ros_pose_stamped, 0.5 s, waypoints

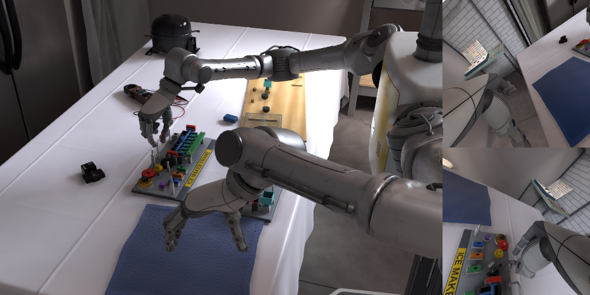R 697 -177 110, 0 -1 -100, 64 76 0, 4, tips 16 36 134, 17 66 135, 7 47 81, -11 43 72. L 453 359 256, 0 0 -100, -100 0 0, 104, tips 9 10 133, 25 -112 135, 6 -113 135, -11 -113 131. Base. Camera 327 1006 875, 13 -83 -54, -99 -15 -1
right_pose: {position: {x: 0.6969, y: -0.1767, z: 0.1099}, orientation: {x: 0.343, y: 0.939, z: -0.003, w: 0.004}}
right_gripper: {position: 0.0041}
right_thumb: {thumb_x: 0.0162, thumb_y: 0.0359, thumb_z: 0.1339}
right_index: {index_x: 0.0170, index_y: 0.0658, index_z: 0.1349}
right_middle: {middle_x: 0.0067, middle_y: 0.0468, middle_z: 0.0806}
right_ring: {ring_x: -0.0109, ring_y: 0.0431, ring_z: 0.0715}
left_pose: {position: {x: 0.4534, y: 0.3587, z: 0.2564}, orientation: {x: 0.707, y: -0.708, z: 0.000, w: 0.001}}
left_gripper: {position: 0.1037}
left_thumb: {thumb_x: 0.0088, thumb_y: 0.0099, thumb_z: 0.1331}
left_index: {index_x: 0.0249, index_y: -0.1124, index_z: 0.1348}
left_middle: {middle_x: 0.0065, middle_y: -0.1126, middle_z: 0.1353}
left_ring: {ring_x: -0.0114, ring_y: -0.1131, ring_z: 0.1313}
base: {forward: 0.0000, left: 0.0000, turn_left: 0.000}

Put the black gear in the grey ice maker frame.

right_pose: {position: {x: 0.6902, y: -0.1765, z: 0.0960}, orientation: {x: 0.073, y: 0.997, z: 0.001, w: 0.002}}
right_gripper: {position: 0.0051}
right_thumb: {thumb_x: 0.0155, thumb_y: 0.0345, thumb_z: 0.1346}
right_index: {index_x: 0.0164, index_y: 0.0666, index_z: 0.1354}
right_middle: {middle_x: 0.0067, middle_y: 0.0472, middle_z: 0.0811}
right_ring: {ring_x: -0.0107, ring_y: 0.0436, ring_z: 0.0712}
left_pose: {position: {x: 0.4536, y: 0.3591, z: 0.2563}, orientation: {x: 0.707, y: -0.707, z: -0.001, w: 0.000}}
base: {forward: 0.0003, left: 0.0004, turn_left: 0.000}
